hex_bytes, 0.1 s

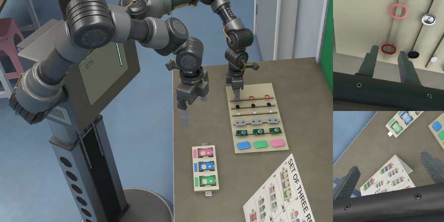R -15 928 995, 0 100 0, 52 0 85, 110. L 165 1304 1474, 0 100 0, 0 0 -100, 36. Camera 1349, -7 68 73, 99 11 0

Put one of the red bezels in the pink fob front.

8008008008008008000007F980982A800800800AB0
